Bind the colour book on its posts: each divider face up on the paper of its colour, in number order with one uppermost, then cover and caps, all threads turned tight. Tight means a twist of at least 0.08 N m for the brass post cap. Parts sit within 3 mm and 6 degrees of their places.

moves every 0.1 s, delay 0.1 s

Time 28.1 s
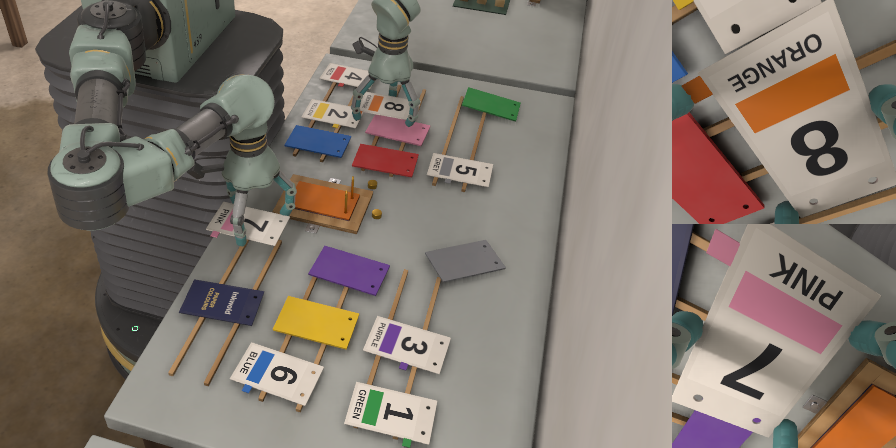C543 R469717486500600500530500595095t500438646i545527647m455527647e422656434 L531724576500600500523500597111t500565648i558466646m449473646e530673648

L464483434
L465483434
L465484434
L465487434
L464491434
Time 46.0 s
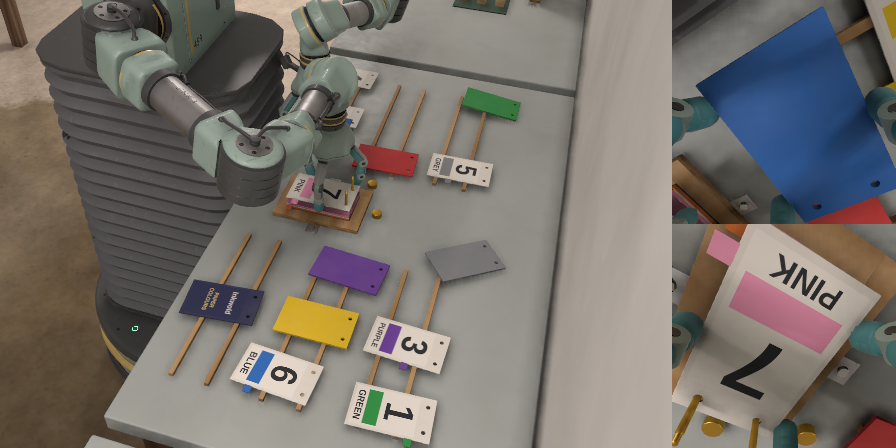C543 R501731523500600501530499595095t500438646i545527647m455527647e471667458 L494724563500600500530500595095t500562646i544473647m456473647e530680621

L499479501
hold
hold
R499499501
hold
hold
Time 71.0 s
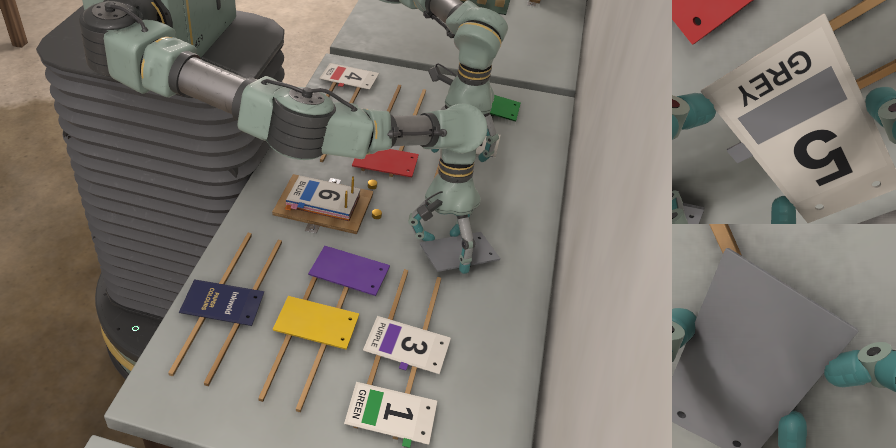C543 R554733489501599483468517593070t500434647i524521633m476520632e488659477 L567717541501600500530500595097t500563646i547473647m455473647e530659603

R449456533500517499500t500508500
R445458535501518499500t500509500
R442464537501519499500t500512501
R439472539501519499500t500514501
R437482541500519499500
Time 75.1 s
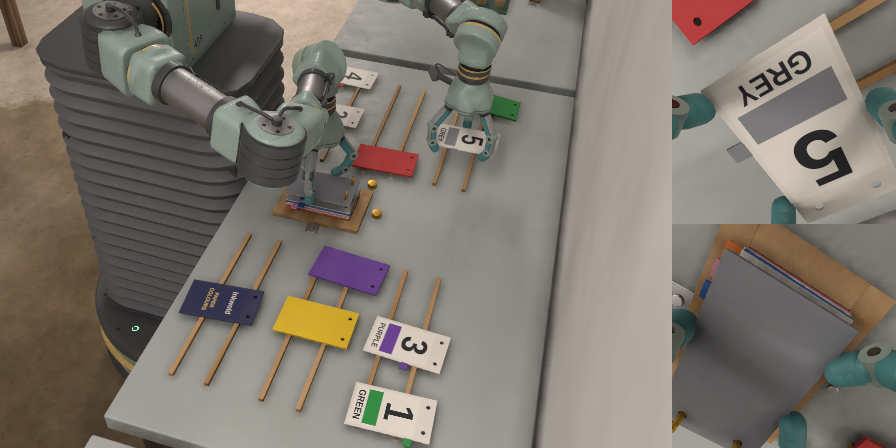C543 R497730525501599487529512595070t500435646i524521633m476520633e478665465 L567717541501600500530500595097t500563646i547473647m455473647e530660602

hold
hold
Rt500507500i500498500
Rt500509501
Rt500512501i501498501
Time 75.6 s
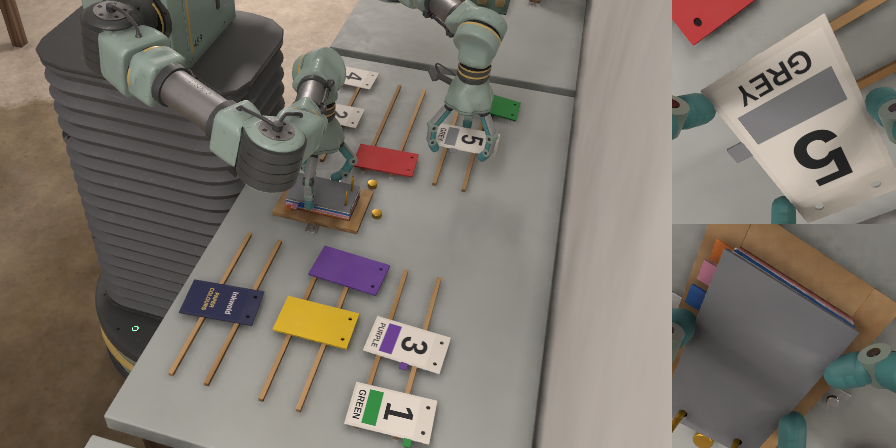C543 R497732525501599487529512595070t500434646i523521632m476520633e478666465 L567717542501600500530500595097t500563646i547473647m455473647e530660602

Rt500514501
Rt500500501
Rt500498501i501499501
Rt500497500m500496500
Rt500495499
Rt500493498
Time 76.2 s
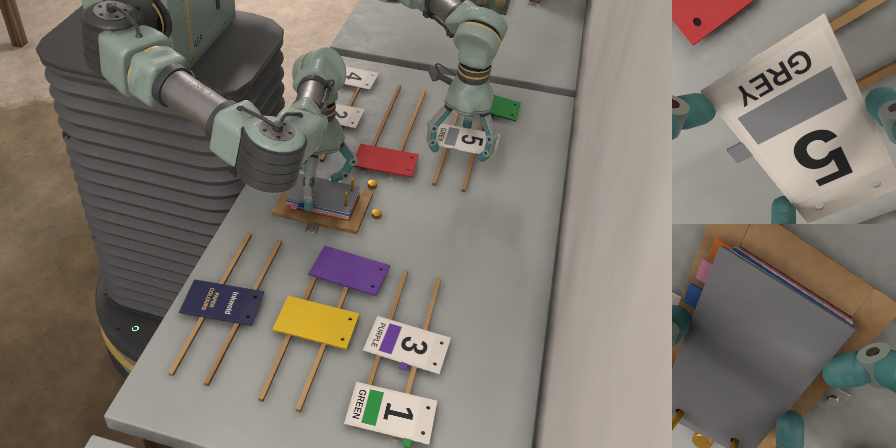C543 R497733525501599487529512595072t500429646i524520632m476518633e478666465 L567717542501600500530500595097t500563646i547473647m455473647e530660602

Rt500493498
Rt500496499m500498500
Rt500499501i501500501m500497500
Rt500500501
Rt500499501i501500501
Rt500497500m500497500
Ri501500501
Rt500498499
Rm500496499
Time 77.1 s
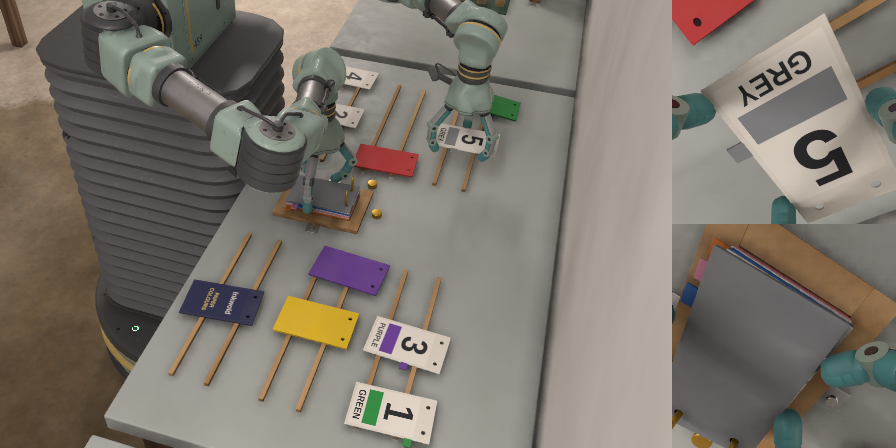C543 R497733525501599487528512595077t500420645i524519632m476517633e478666466 L567717542501600500530500595097t500563646i547473647m455473647e530660602

Ri501500501
R500500501
R500499502t500499500
R500498502
R499495501
R499489501i502501501m500497499
R499484500i500499500m500496500
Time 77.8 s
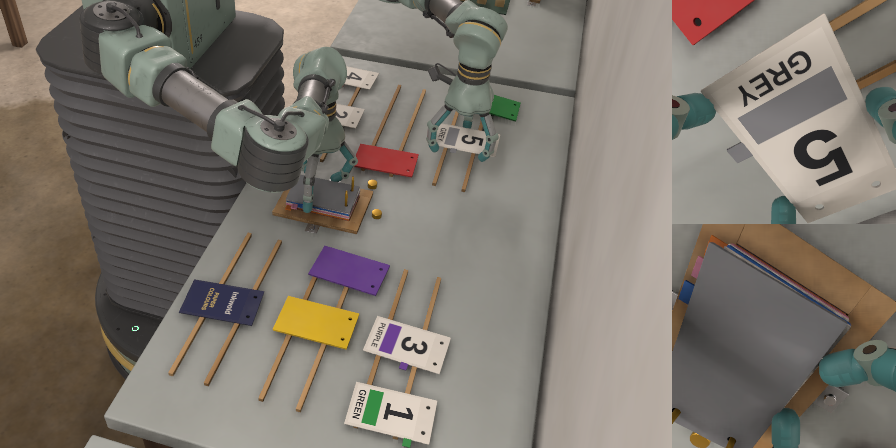C543 R497732526501599487529512595077t500419645i524518632m476515632e479666466 L567717542501600500530500595097t500563646i547473647m455473647e530660602

R499485500
hold
R499495501
hold
hold
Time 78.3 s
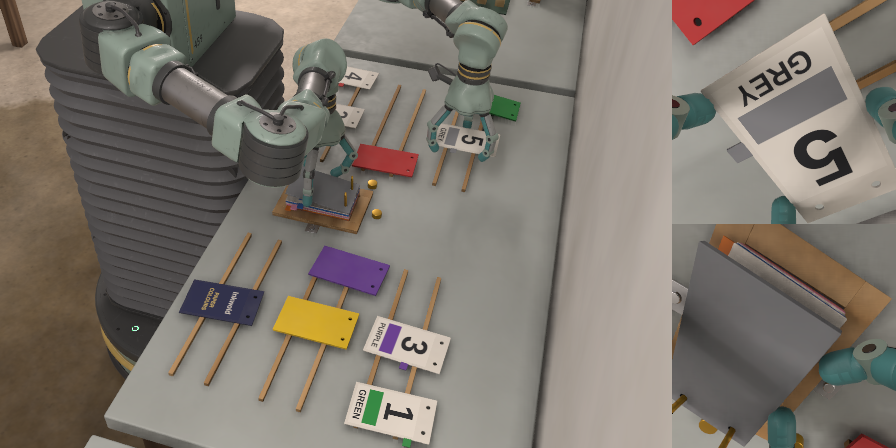C543 R497728525501599487529512595076t500419645i524517632m475513633e479664466 L567717541501600500530500595097t500563646i547473647m455473647e530660602

hold
Rt500503501i502500502m498500502
Rt500523502i525511514m475517514
R500499502t500515501i532516514m457527512
Rt500501500i530516509m453529504
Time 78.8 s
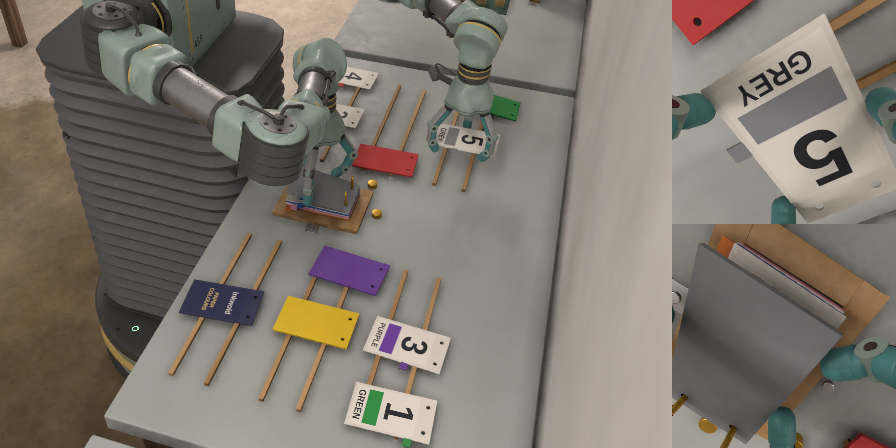C543 R497728526501599487529512595080t500426646i530519638m470516638e479663466 L567717542501600500530500595097t500563646i547473647m455473647e530660602

R500499503t500487501i526514502m472516499
Rt500489501m492504500
Rt500492500m502498502
hold
Rt500498499m502499501
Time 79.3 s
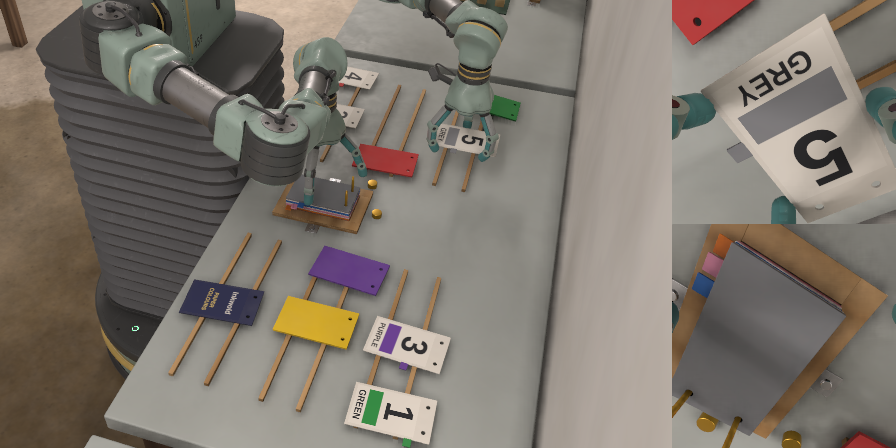C543 R497728526501599487529512595142t500422647i569540647m428541646e480664467 L567717542501600500530500595097t500563646i547473647m455473647e530660602

hold
hold
R499498500t500504500i497498500m503498500
R500495500t500503501i496498501m504498501 L497499500
R499481500t500506502i492496503m507496503 L486498496
R500468498t500499500i500501500m500500499 L472498491e500507500
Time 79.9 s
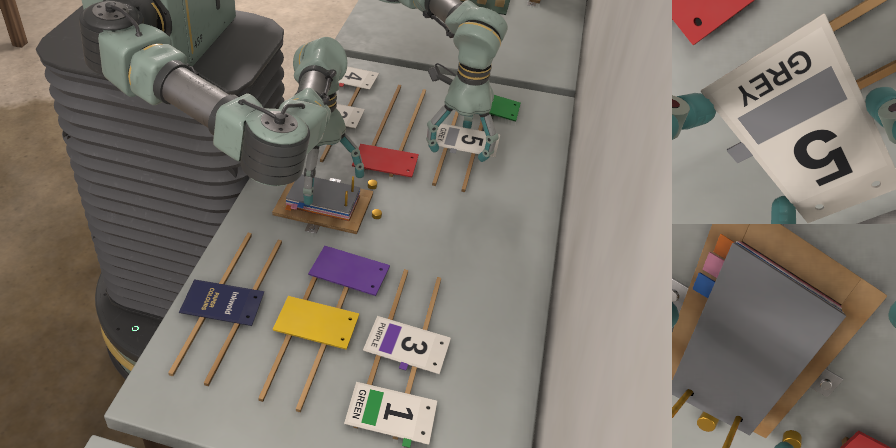C543 R497728526501599487529512595138t500423647i567538647m433539647e480663467 L567717541501600500530500595097t500563646i547473647m455473647e530660602

R503463486t500503501i496498501m504498501 L455497484e499510501
R508468470501501500500t500504501i496497501m505497501 L443497480
R512479452502502500500t500499499i502501499m499501499 L436497477
R516489440504503500500t500502500i498499500m503498500 L433497475
R517495434505503500500t500499499i503502499m497501499 L432497474
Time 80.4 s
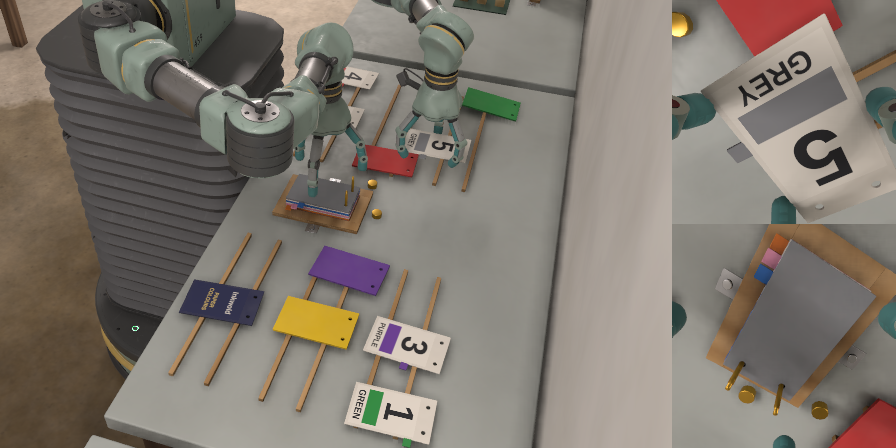C543 R500717517501599488530511595131t500425648i563537649m437536648e475655461 L549717535501600500530500595097t500563646i547473647m455473647e530662603

R518498433505504500500t500498499i503501498m497502498 L432498474
R518501433505504500500 L432498475
R518506435505504500500t500498499 L432498476
R516517439504504500500 L432498476
R514527445504503499500 L433499476
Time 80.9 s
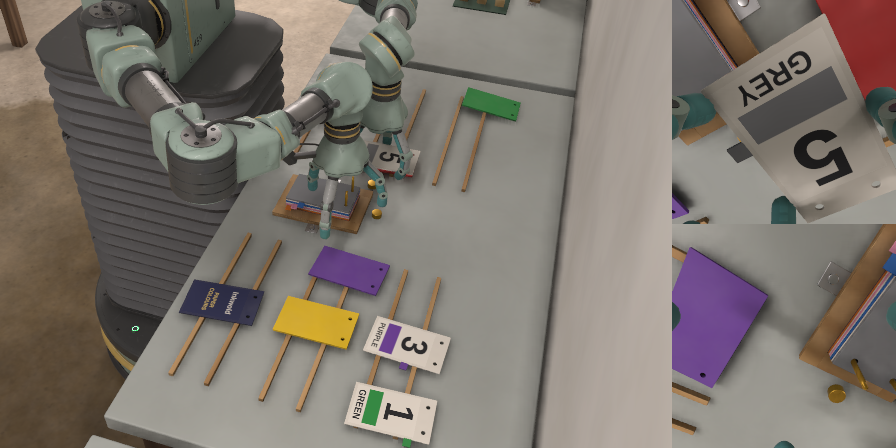C543 R508718489500600497535503594136t500424647i566538647m434538646e454655445 L520716524501600500530500595097t500563646i547473647m455473647e526666593

R511529457503503499500 L434500476
R508525469 L437501477500501500500
R504515482 L450505482
L465509489
R500501498500500500500 L481509495
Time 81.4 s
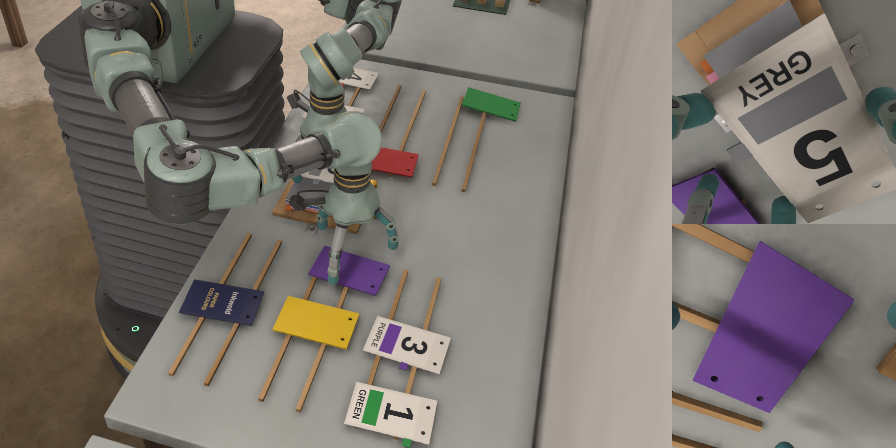C543 R510727476500600500537500593136t500424646i566538646m434538646e449660443 L499717516501600500530499595097t500563646i547473647m455473647e521668582

R500499501
hold
hold
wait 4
R499498502 L501498502
hold
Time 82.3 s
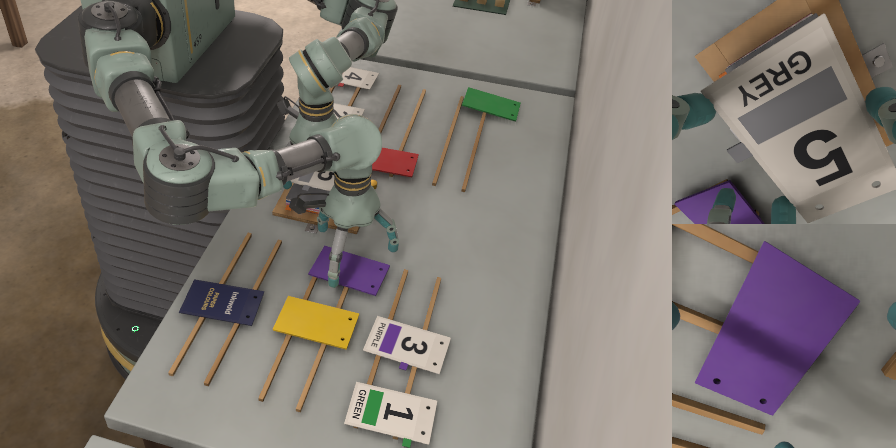C543 R511728476500600500537500593136t500424646i566538646m434538646e449660442 L496720515501600500531500595097t500563646i547473647m455473647e519670580

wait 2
L499499501
hold
R500500501t500506500i496498500m504497500
R500507503t500514500i489494500m511493500 L499501501
R501516505i489494500m511493500 L499502501
R501522505t500508500i490494500m511494500 L499504501
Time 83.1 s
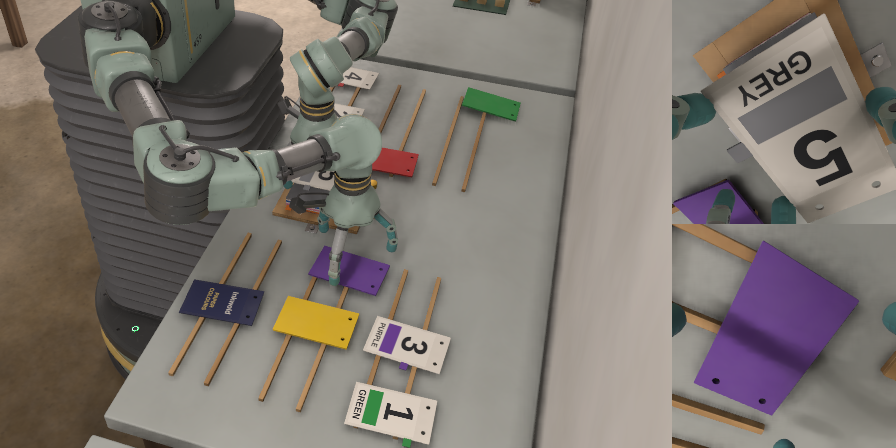C543 R511728476500600500537500593125t500430647i562535647m439535646e449660443 L496720515501600500531500595097t500563646i547473647m455473647e519670580

R500522504t500504500i495498500m505497500 L499505501
R500516502t500503500i495498500m505498500 L499506501
R499510501t500505500i497498500 L499507502
Rt500498500i494496500m507496500
Rt500501500i491494500m510494500
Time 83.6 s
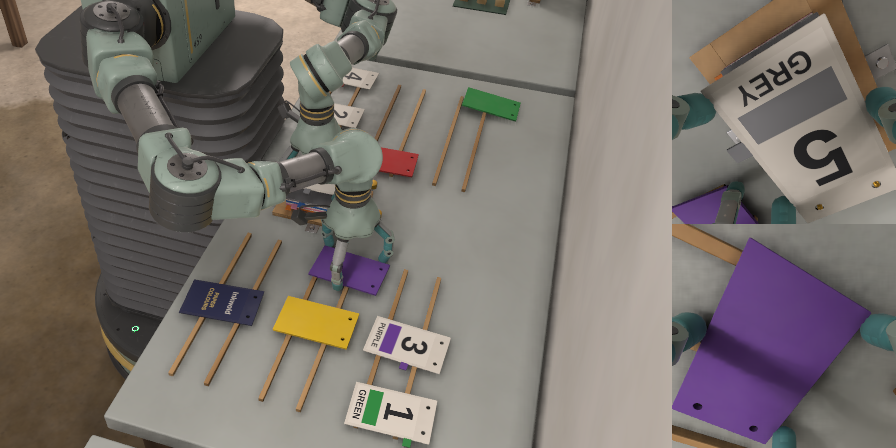C543 R511736477500600500537500593103t500440647i551530646m450530646e450665443 L496722515501600500531500595097t500563646i547473647m455473647e519672580

Ri492495500m508494500
Rt500508500i493495500m507495500
Rt500507500i497496500m503496500
Rt500506500i500497500m501496500
Rt500504500m500497500
Ri500498500
Rt500504501
Rt500503501m500498500
hold
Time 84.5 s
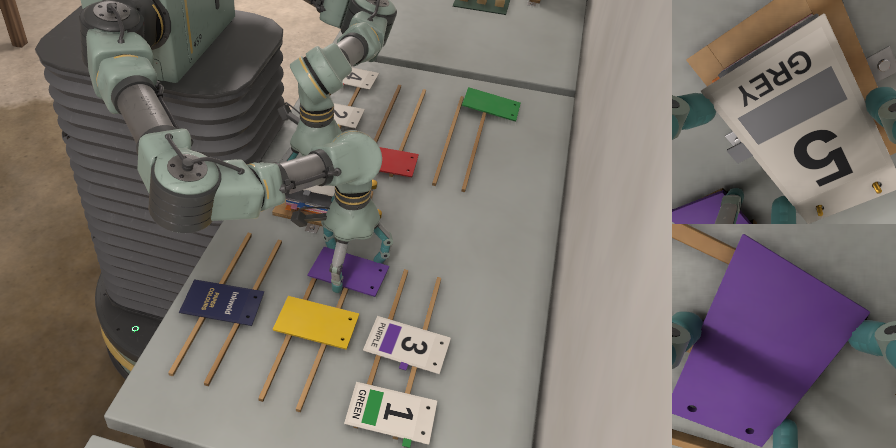C543 R511736477500600500537500593094t500437647i545527647m456526646e450665443 L496723515501600500531500595097t500563646i547473647m454473647e519673580

Ri500499500
R500494501 L499502501
R500485501 L500508501
R500471502500498500500 L500513501500500501500
R499456501500495500500 L500517501
R499450501500493500500 L499515501
R499452501500493500500e500471498 L499512501500500500500i498501500m501500500
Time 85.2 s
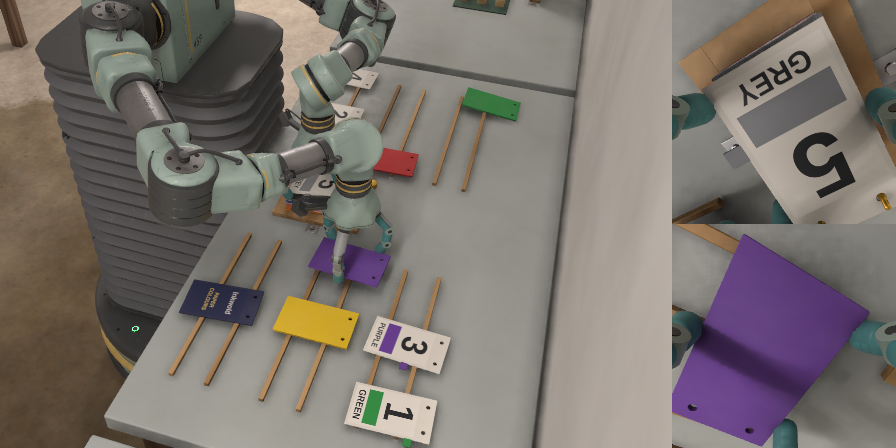C543 R511726477500600500534500594094t500437647i545527647m456526646e450659443 L496728515500600500530500595097t500562646i547473647m454474647e518676581

R499464501500494500500 L499507501
R499478501
hold
Li500501500
hold
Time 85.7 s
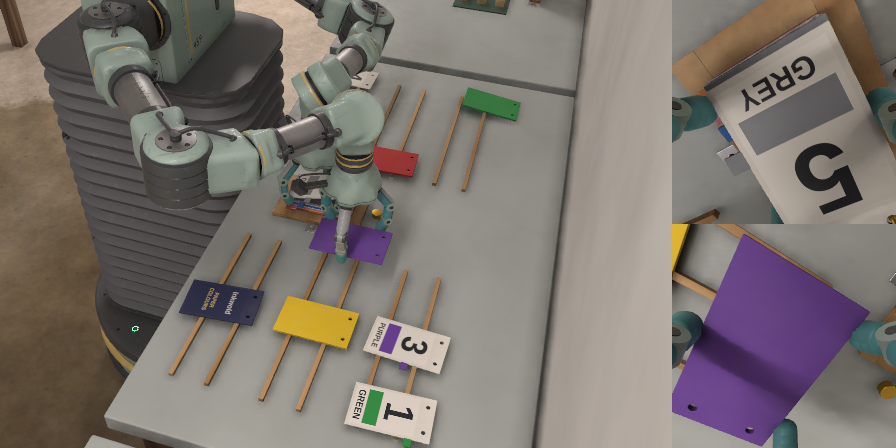C543 R511717477500600500529500596094t500437647i545527647m456526646e449654442 L496730515500600501530499595096t500563646i546473647m455474647e518677581

hold
Lm500501500
L500500502
L500501502
L500503502
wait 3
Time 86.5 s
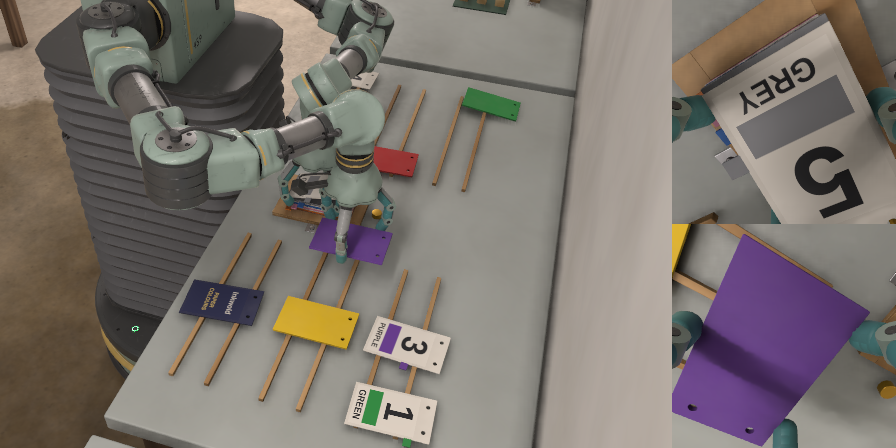C543 R511717477500600500529500596094t500437647i545527647m456526646e450653442 L496731515500600500531500595096t500563646i546473647m455473647e518678581

hold
L499499501t500499500m500501500
Lm500501500
Lt500501500i501500500m499500500
Lt500502500i502499500m498499500
Lt500504500i504498500m497498500
Lt500505500i505497500m496497500
Lt500509500i512493500m487493500
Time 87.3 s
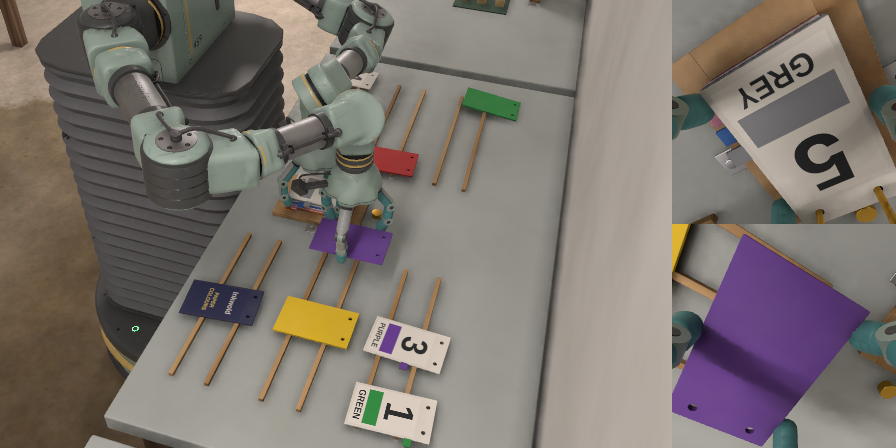C543 R511717477500600500529500596094t500437647i545527647m456526646e450654442 L496731515500600500531500595102t500566646i548472647m453472647e518678581

Lt500511500i517491500m482490500
hold
hold
hold
Lt500499501
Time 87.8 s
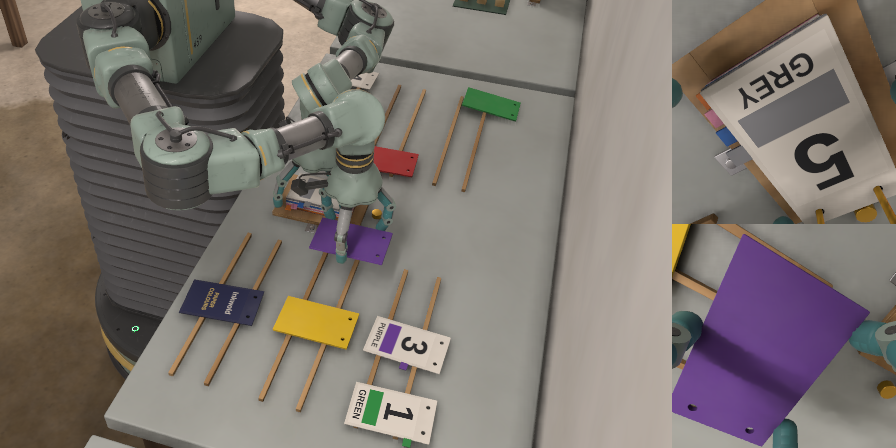C543 R511717477500600500529500596094t500437647i545527647m456526646e450653442 L496731515500600500531500595137t500578646i565462647m435462647e518678581

Lt500499500
hold
Lt500499500
hold
hold
L499498501
L499497501
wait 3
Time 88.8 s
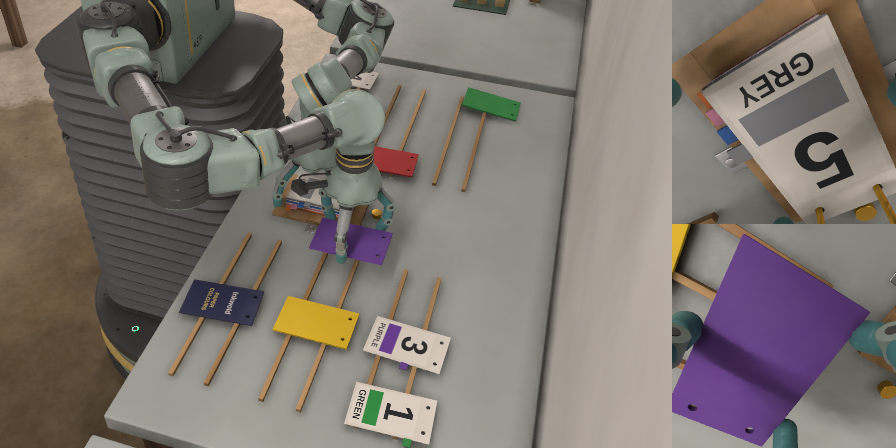C543 R511717477500600500529500596094t500437647i545527647m456526646e450653442 L496730515500600500531500595136t500576647i566462647m434462647e518678581

hold
L500498501
L500495501
L500481501
L501467503
L507459510e509476505
L516460519
L528472531500499500500
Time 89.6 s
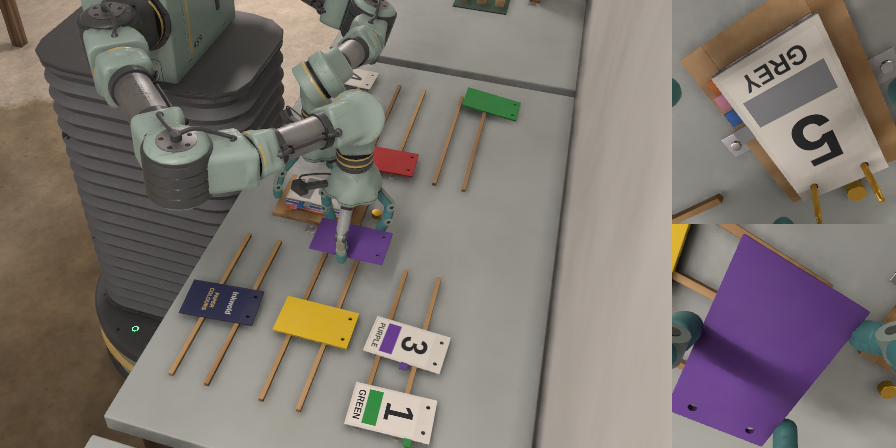C543 R511717477500600500529500596094t500437647i545527647m456526646e450653442 L497723515500600500531500595136t500576647i566462647m434462647e519673581

L537484541500498500500
L543493547
L545498549500498500500
L545502549500498500500
L544507547500498500500
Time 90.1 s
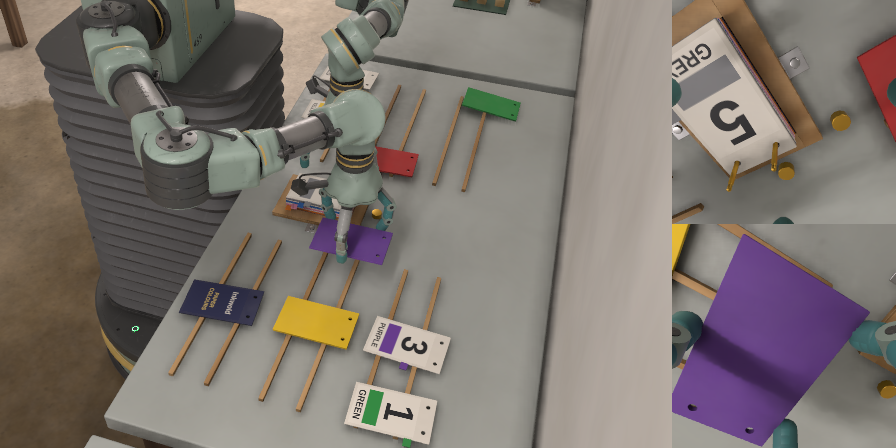C543 R511717477500600500529500596094t500437647i545527647m456526646e450653442 L510716529500600500529500596136t500576647i566462647m434462647e527668596

L541517544500498500500
L536527539500498500500
L527529531
L519524523
L511515514500499499500
